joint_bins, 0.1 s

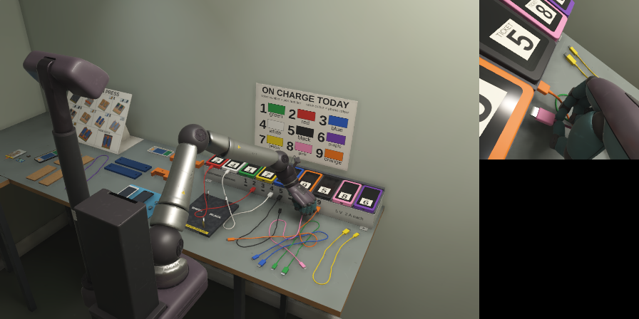R joints -15 57 -48 77 4 49 80, 607 -226 843, 3 1 -100, -7 -100 -1, 0, tips 16 38 107, 19 51 108, 7 44 70, -10 41 62, -22 39 56. Torso joints 594. Base. Camera -618 -636 1802, 76 43 -49, 49 -87 0

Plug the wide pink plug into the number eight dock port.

129 129 128 125 128 130 128 0 128 128 128 128 128 128 128 128 128 128 128 128 128 128 128 128 128 128 128
